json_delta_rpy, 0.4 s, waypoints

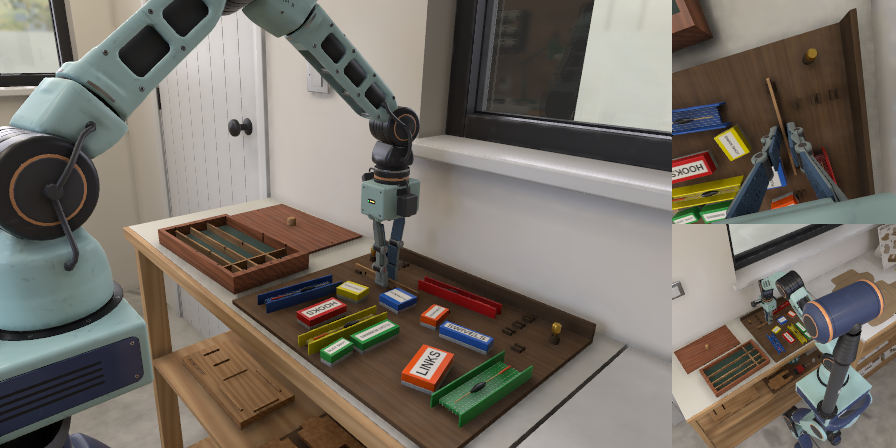R 578 -8 32, 0 -1 -100, 100 0 0, 14. Base. Camera -46 -588 433, 61 72 -34, 76 -65 1

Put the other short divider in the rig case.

{"arm": {"position": {"x": 0.1, "y": 0.0, "z": -0.1}, "grip": 0.01}, "base": {"forward": 0.1, "left": 0.0, "turn_left": 0.0}}
